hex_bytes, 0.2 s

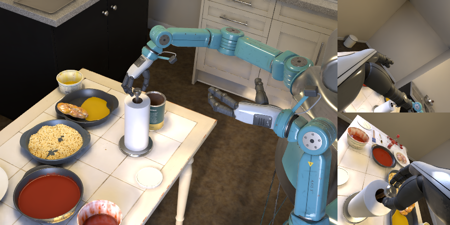R -53 1004 1330, 1 100 0, -83 1 -55, 38, tips 15 20 124, 22 74 125, 4 73 125. L 199 614 844, -28 0 96, 95 -12 28, 96, tips 15 12 123, 21 -106 124, 4 -106 125. Camera 2040, 4 64 77, 100 -6 0

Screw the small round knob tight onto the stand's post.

7FE7FE8058037FD3B89A48008008008008008008008008008008007FF800800800000800800800800800800800800800
